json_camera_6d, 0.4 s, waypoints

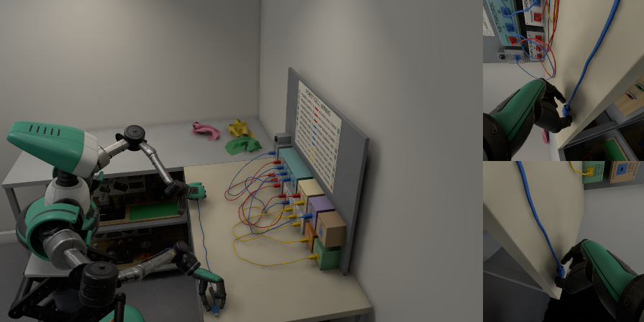R -90 492 1342, 15 95 -26, 98 -11 17, 17, tips 14 25 125, 15 69 125, 6 44 74, -10 40 66, -21 39 60. L -215 178 1913, -14 28 95, -98 11 -18, 17, tips 14 -25 124, 15 -70 126, 7 -44 74, -10 -40 66, -22 -39 59. Base. Camera 1091, -1 -88 -48
{"right": {"position": [-0.090, 0.492, 1.342], "rotation": [-0.134, 0.281, 0.950, 0.980, -0.106, 0.170], "gripper": 0.017, "thumb": [0.014, 0.025, 0.125], "index": [0.015, 0.069, 0.125], "middle": [0.006, 0.044, 0.074], "ring": [-0.010, 0.040, 0.066], "little": [-0.021, 0.039, 0.060]}, "left": {"position": [-0.215, 0.178, 1.913], "rotation": [0.159, 0.952, -0.261, -0.978, 0.115, -0.176], "gripper": 0.017, "thumb": [0.014, -0.025, 0.124], "index": [0.015, -0.070, 0.126], "middle": [0.007, -0.044, 0.074], "ring": [-0.010, -0.040, 0.066], "little": [-0.022, -0.039, 0.059]}, "base": [0.000, 0.000, 0.000]}

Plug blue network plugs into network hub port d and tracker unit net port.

{"right": {"position": [-0.091, 0.493, 1.340], "rotation": [-0.138, 0.280, 0.950, 0.980, -0.103, 0.173], "gripper": 0.007, "thumb": [0.016, 0.032, 0.125], "index": [0.016, 0.064, 0.125], "middle": [0.006, 0.043, 0.074], "ring": [-0.010, 0.040, 0.066], "little": [-0.021, 0.039, 0.059]}, "left": {"position": [-0.216, 0.179, 1.912], "rotation": [0.154, 0.952, -0.264, -0.978, 0.109, -0.177], "gripper": 0.008, "thumb": [0.016, -0.031, 0.125], "index": [0.016, -0.062, 0.126], "middle": [0.007, -0.044, 0.075], "ring": [-0.010, -0.040, 0.066], "little": [-0.021, -0.039, 0.060]}, "base": [0.000, 0.000, 0.000]}
